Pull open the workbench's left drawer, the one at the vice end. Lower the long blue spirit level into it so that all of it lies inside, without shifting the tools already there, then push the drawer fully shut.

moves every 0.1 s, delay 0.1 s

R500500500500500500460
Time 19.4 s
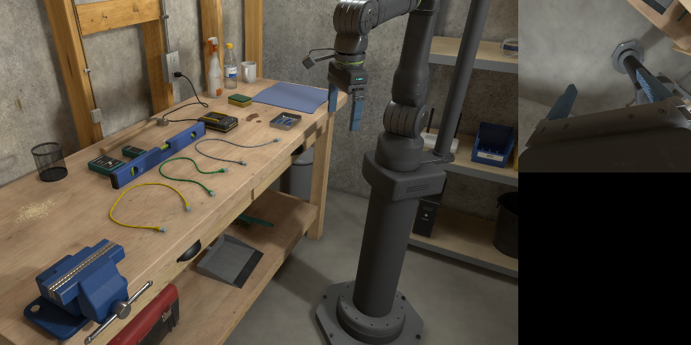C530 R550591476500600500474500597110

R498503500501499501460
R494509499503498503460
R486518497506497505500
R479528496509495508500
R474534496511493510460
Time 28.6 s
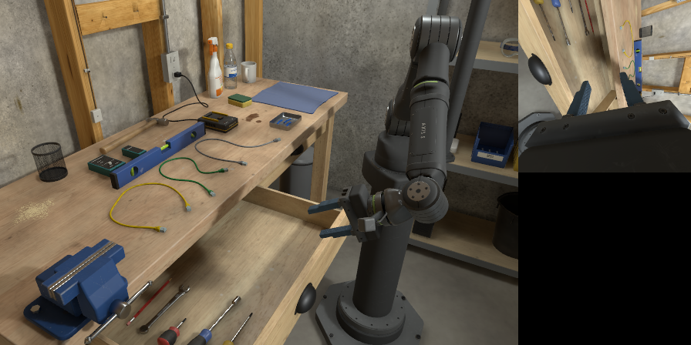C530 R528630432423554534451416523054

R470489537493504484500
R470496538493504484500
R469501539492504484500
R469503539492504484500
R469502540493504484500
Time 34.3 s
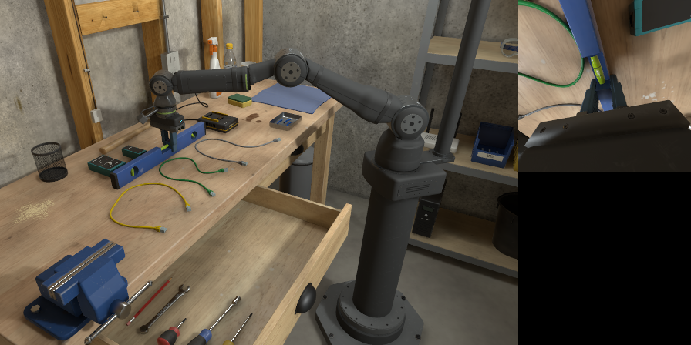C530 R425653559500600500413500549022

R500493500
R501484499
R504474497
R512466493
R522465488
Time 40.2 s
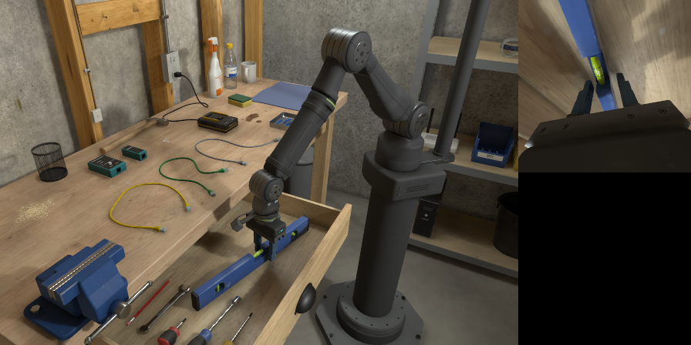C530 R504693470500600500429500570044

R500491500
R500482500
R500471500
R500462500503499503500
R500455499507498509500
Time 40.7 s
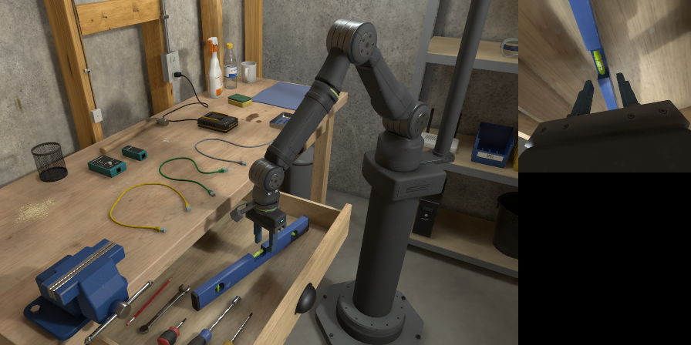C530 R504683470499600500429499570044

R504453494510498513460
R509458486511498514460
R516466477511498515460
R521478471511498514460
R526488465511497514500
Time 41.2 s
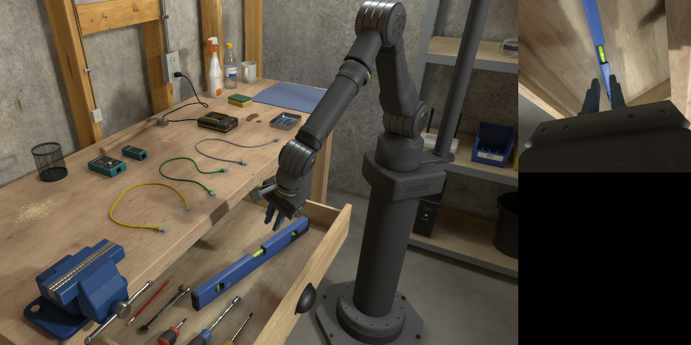C530 R509661463474595518430469564008

R526495464511497514500
R527497464511498515500
R527498464511498515500
R528498463511497514500
R528498462511497514500
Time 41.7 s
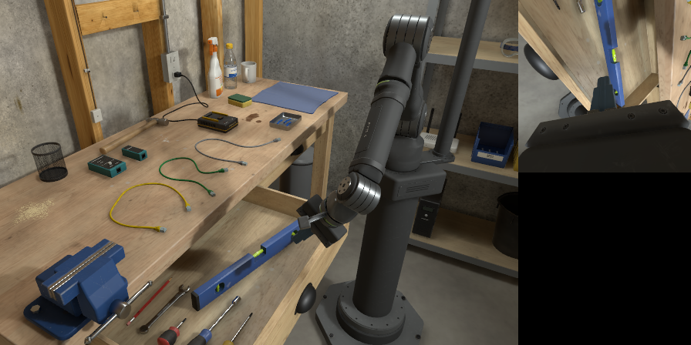C530 R526658440446576537441435549000

R527498464510497514500
R528500462511497514500
R527505464511498514500
R525514466511498515500
R519524472511497515500
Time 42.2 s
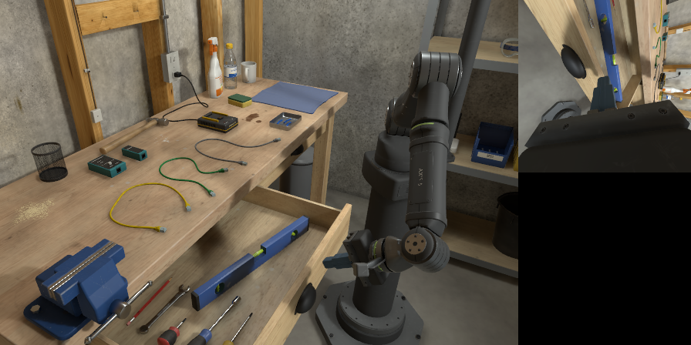C530 R540659420427550547460413531000

R512535480511497514500
R505541490510497514500
R500544497510497514500
R493541503510498513500
R486532507507498509500
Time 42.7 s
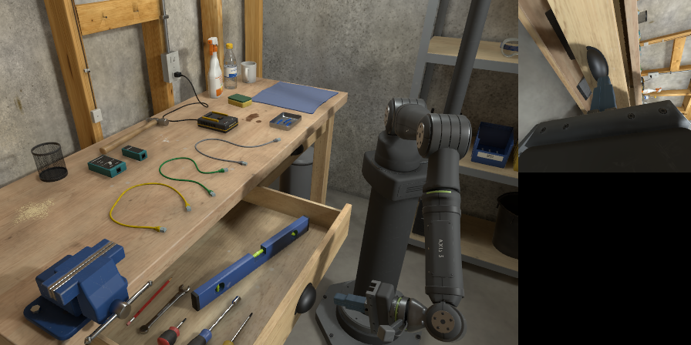C530 R543679415417522550482402512000

R483520509503499505500
R484507509
R487502508
R491499505
R493500504
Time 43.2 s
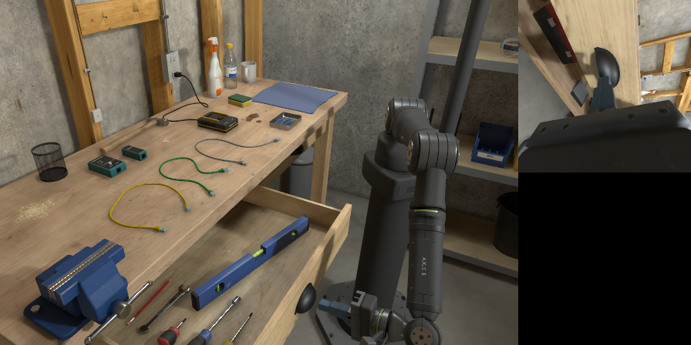C530 R535686419415514551488401507000

R495500503
R495500503
R495500503
hold
R498500501
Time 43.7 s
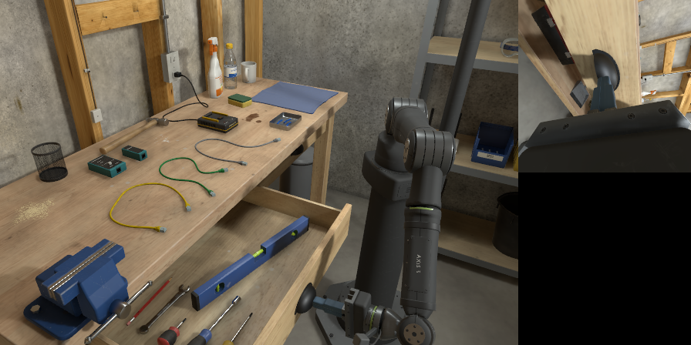C530 R533686421415514550488401508000

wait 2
R495500503
R491500505
R482500511501500500500
R472500516
R462500522
R456500526
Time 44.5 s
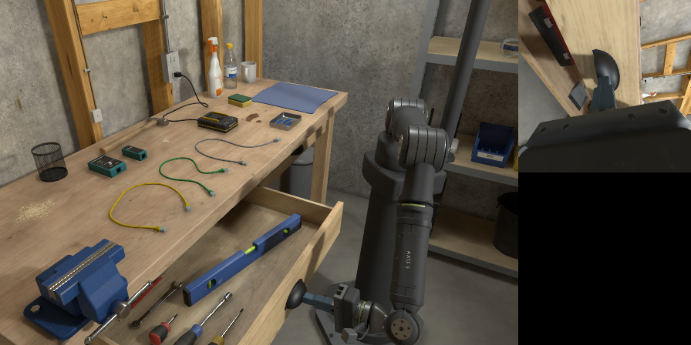C530 R525686425414514550488401507000

R450500529
R449500530
R449500530
R450500529
R450500529
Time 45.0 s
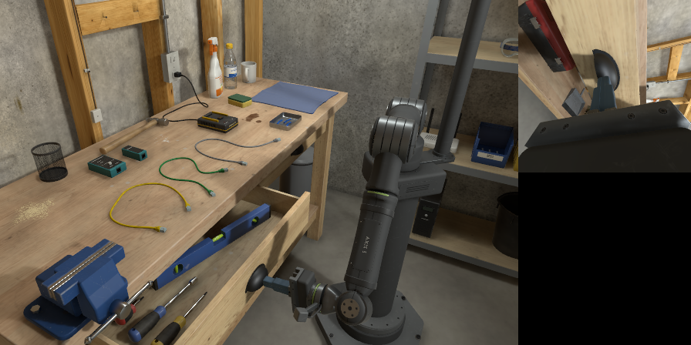C530 R498686441414514550488401507000

R450500530
R450500530
R451500529
R450500530
R453500528
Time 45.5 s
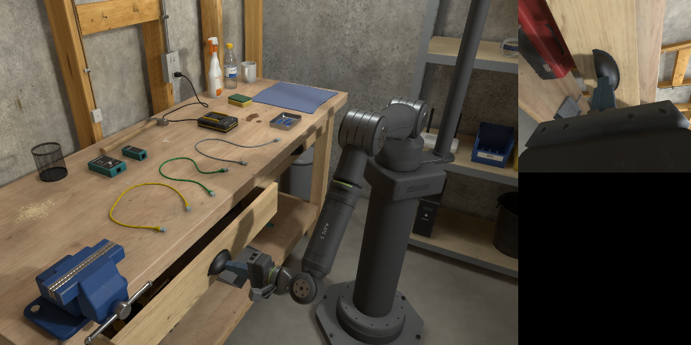C530 R473686456414514550488401507000

R460500525
R468500520
R477500515
R483500511
R488500508
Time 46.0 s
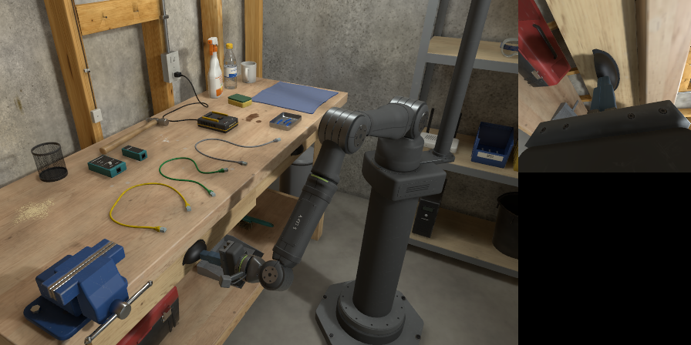C530 R459686464414514550488401507000

R491500507
R492500506
R492500506
R492500506
R493501506
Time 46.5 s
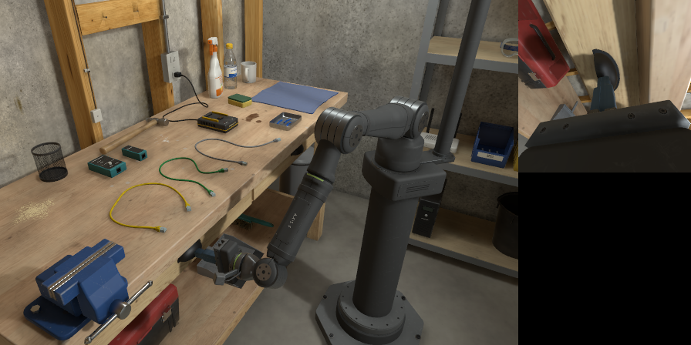C530 R456686466414514550488401507000

hold
hold
R500500502
R507500498
R520500489
R532499481500500500540
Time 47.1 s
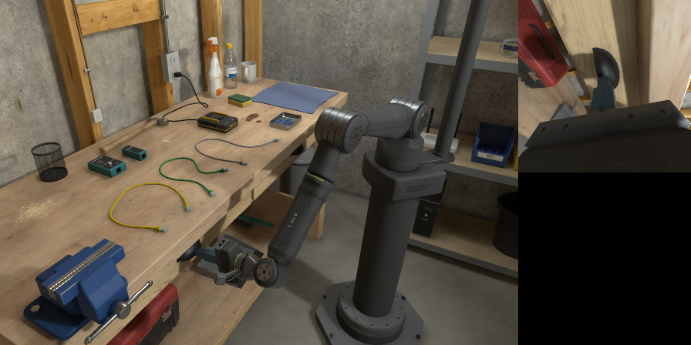C530 R458686465415514550488401507000

R539496478500500500540
R541492477500500500540
R540491477500500500540
R534492480500501500540
R524493485500501500540
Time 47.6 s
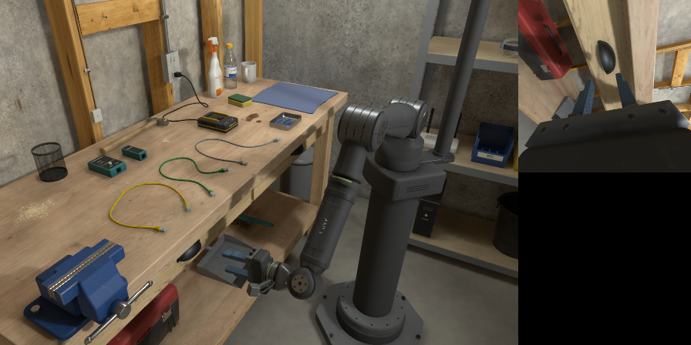C530 R480682452415514550488401507062

R515495491500500500540
R507498497500500500529
hold
hold
hold
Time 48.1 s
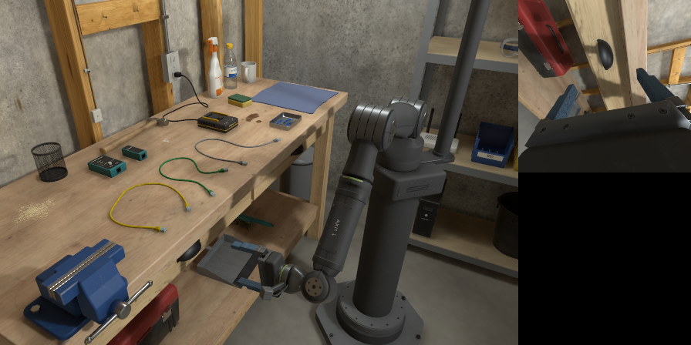C530 R484681449415514550488401507110

hold
hold
hold
hold
hold
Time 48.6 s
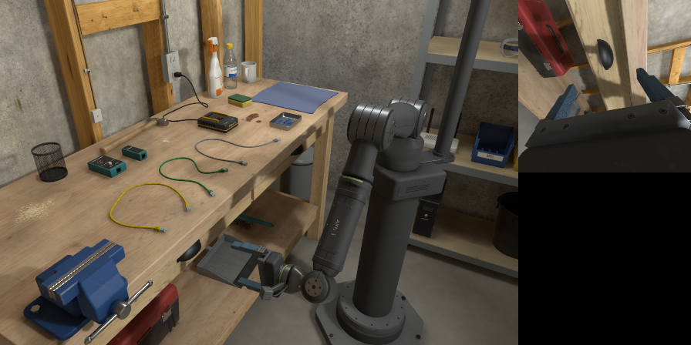C530 R484681449415514550488401507110

hold
hold
hold
hold
hold
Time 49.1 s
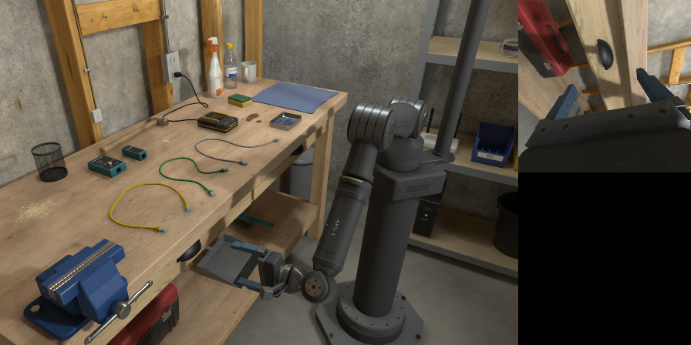C530 R484681449415514550488401507110

done
